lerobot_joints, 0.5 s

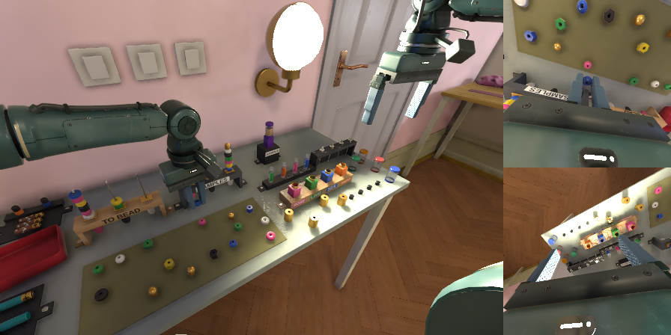R joints -23 126 27 82 -57 94 -171, 439 -445 1032, 0 0 -100, 0 100 0, 110. L joints 103 8 -107 77 106 -78 83, 496 -7 845, 1 -1 -100, -30 95 -1, 17. Torso joints 265. Base. Camera 113 -26 1208, 77 -24 -59, -30 -96 0
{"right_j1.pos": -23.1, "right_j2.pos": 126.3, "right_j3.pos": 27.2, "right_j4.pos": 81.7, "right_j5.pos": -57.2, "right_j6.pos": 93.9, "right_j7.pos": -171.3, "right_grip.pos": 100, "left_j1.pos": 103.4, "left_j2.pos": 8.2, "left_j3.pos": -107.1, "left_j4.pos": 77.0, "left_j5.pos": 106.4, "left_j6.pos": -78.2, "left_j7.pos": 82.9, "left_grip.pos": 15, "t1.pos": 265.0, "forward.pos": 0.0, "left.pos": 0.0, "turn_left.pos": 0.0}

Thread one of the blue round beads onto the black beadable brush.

{"right_j1.pos": -23.1, "right_j2.pos": 126.3, "right_j3.pos": 27.2, "right_j4.pos": 81.8, "right_j5.pos": -57.2, "right_j6.pos": 93.8, "right_j7.pos": -171.2, "right_grip.pos": 100, "left_j1.pos": 109.6, "left_j2.pos": 21.6, "left_j3.pos": -104.7, "left_j4.pos": 78.0, "left_j5.pos": 109.4, "left_j6.pos": -86.5, "left_j7.pos": 69.6, "left_grip.pos": 0, "t1.pos": 265.2, "forward.pos": 0.0, "left.pos": 0.1, "turn_left.pos": 0.0}
